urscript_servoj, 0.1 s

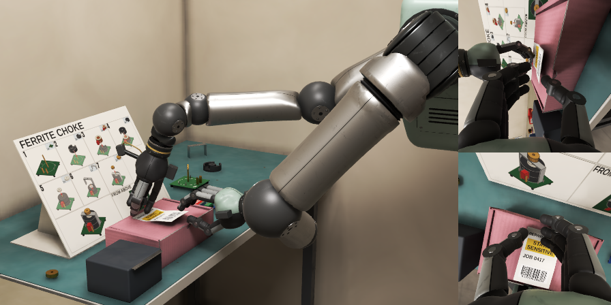R joints 53 -6 -29 42 -38 -66 141, 747 6 938, 36 8 -93, 25 -97 2, 20, tips 0 -20 145, 23 18 146, 0 18 146, -23 17 147. L joints 42 18 -105 88 70 -48 38, 605 4 947, 96 -11 -25, -25 2 -97, 19, tips 0 20 145, 23 -15 146, 0 -16 147, -23 -16 147. Torso joints 853. Base. Camera -77 1341 1530, 38 -88 -28, -92 -40 0
servoj([0.9321, -0.1070, -0.5110, 0.7313, -0.6709, -1.1593, 2.4568]) # right
rq_move(214) # right
set_thumb([0.000, -0.020, 0.145]) # right
set_index([0.023, 0.018, 0.146]) # right
set_middle([0.000, 0.018, 0.146]) # right
set_ring([-0.023, 0.017, 0.147]) # right
servoj([0.7346, 0.3162, -1.8293, 1.5395, 1.2187, -0.8435, 0.6652]) # left
rq_move(217) # left
set_thumb([0.000, 0.020, 0.145]) # left
set_index([0.023, -0.015, 0.146]) # left
set_middle([0.000, -0.016, 0.147]) # left
set_ring([-0.023, -0.016, 0.147]) # left
set_torso([0.853])
set_base([0.000, 0.000, 0.0000])

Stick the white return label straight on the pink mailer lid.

servoj([0.9278, -0.1043, -0.5178, 0.7218, -0.6609, -1.1383, 2.4506]) # right
set_index([0.023, 0.019, 0.147]) # right
set_middle([0.000, 0.018, 0.147]) # right
set_ring([-0.023, 0.022, 0.149]) # right
servoj([0.7082, 0.3316, -1.8525, 1.4856, 1.2298, -0.7804, 0.7098]) # left
rq_move(220) # left
set_thumb([0.000, 0.019, 0.145]) # left
set_base([0.000, 0.000, 0.0002])
